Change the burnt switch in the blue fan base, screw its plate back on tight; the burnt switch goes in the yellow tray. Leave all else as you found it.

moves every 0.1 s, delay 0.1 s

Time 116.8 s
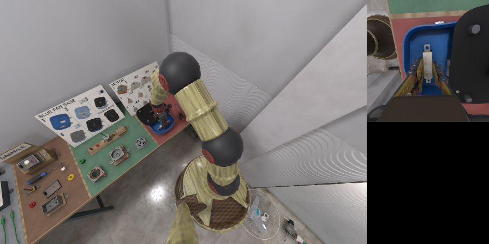C560 R463708367501600501434500575021e500553318

hold
R502506499
hold
hold
R502502499
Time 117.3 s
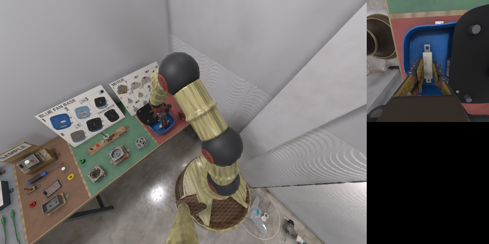C560 R462708368502600501434500575021e499553319

R502498499
R502494499
R502491499
hold
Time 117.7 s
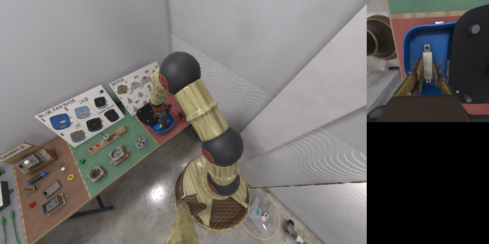C560 R463708366500600500434500575021e501552317

hold
hold
hold
hold
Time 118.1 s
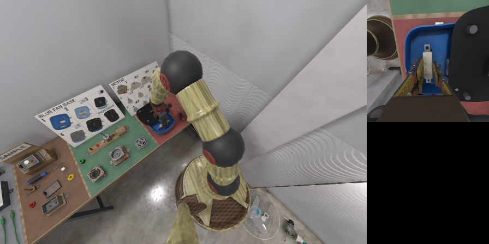C560 R463706367500600500434500575021e501552317

hold
R501493499
R501487499
R501479499500504500500
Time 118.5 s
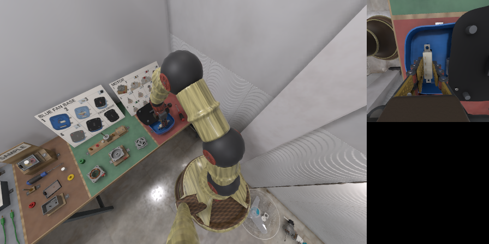C560 R463705366500600500434500575021e501551317

R502477499500511500500
R501480500500523500500
R501488500500534500500
R501494500500543500500
